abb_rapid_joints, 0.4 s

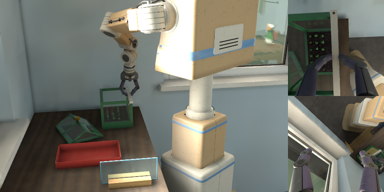R joints -11 135 27 129 -66 39 56, 279 -376 1221, 0 0 -100, -11 99 0, 126, tips 0 -74 146, 0 74 147. L joints 83 -4 -123 67 -44 -6 -140, 458 32 899, 24 -16 -96, -56 -83 0, 11, tips 0 13 145, 0 -15 146. Torso joints 638. Base. Camera -847 1102 1490, 70 -63 -34, -67 -74 -1
T_ROB_R: MoveAbsJ [-10.5,134.6,27.0,128.6,-66.3,39.0,55.9], vmax, fine, tool0;
T_ROB_R: g_MoveTo 126.1;
T_ROB_R: Set_thumb [0.0,-74.4,146.1];
T_ROB_R: Set_index [0.0,73.6,146.7];
T_ROB_L: MoveAbsJ [82.5,-3.9,-122.6,66.8,-44.2,-6.4,-140.0], vmax, fine, tool0;
T_ROB_L: g_MoveTo 10.7;
T_ROB_L: Set_thumb [0.0,12.6,145.3];
T_ROB_L: Set_index [0.0,-14.6,145.7];
Set_torso [638.2];
Set_base [0.0,0.0,0.0];

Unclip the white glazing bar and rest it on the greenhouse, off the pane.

T_ROB_R: MoveAbsJ [-10.7,134.7,26.9,128.5,-66.3,38.9,55.8], vmax, fine, tool0;
T_ROB_L: MoveAbsJ [83.8,-3.4,-122.0,68.3,-45.0,-6.4,-139.4], vmax, fine, tool0;
T_ROB_L: g_MoveTo 0.0;
T_ROB_L: Set_thumb [0.0,-22.8,120.8];
T_ROB_L: Set_index [0.0,33.3,107.6];
Set_base [0.1,0.0,0.0];
